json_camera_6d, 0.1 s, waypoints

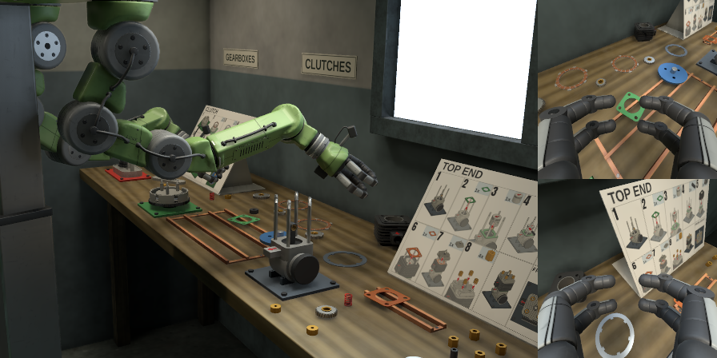R 244 22 1433, 80 60 6, -11 24 -97, 28, tips 18 -22 130, 18 22 131, -18 22 131, -18 -22 130. L -135 -11 1804, 78 62 -2, -20 22 -95, 28, tips 19 22 131, 18 -22 131, -18 -23 130, -18 22 131. Base. Camera 548, 1 -97 -23
{"right": {"position": [0.244, 0.022, 1.433], "rotation": [0.595, -0.763, -0.252, -0.108, 0.235, -0.966], "gripper": 0.028, "thumb": [0.018, -0.022, 0.130], "index": [0.018, 0.022, 0.131], "middle": [-0.018, 0.022, 0.131], "ring": [-0.018, -0.022, 0.130]}, "left": {"position": [-0.135, -0.011, 1.804], "rotation": [0.588, -0.751, -0.300, -0.203, 0.222, -0.954], "gripper": 0.028, "thumb": [0.019, 0.022, 0.131], "index": [0.018, -0.022, 0.131], "middle": [-0.018, -0.023, 0.130], "ring": [-0.018, 0.022, 0.131]}, "base": [0.000, 0.000, 0.000]}

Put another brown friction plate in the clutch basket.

{"right": {"position": [0.245, 0.022, 1.435], "rotation": [0.596, -0.763, -0.251, -0.109, 0.233, -0.966], "gripper": 0.027, "thumb": [0.018, -0.021, 0.130], "index": [0.018, 0.022, 0.130], "middle": [-0.018, 0.022, 0.130], "ring": [-0.018, -0.022, 0.130]}, "left": {"position": [-0.134, -0.010, 1.806], "rotation": [0.592, -0.750, -0.295, -0.201, 0.217, -0.955], "gripper": 0.028, "thumb": [0.019, 0.022, 0.131], "index": [0.018, -0.022, 0.131], "middle": [-0.018, -0.023, 0.131], "ring": [-0.018, 0.021, 0.131]}, "base": [0.034, 0.038, 0.006]}
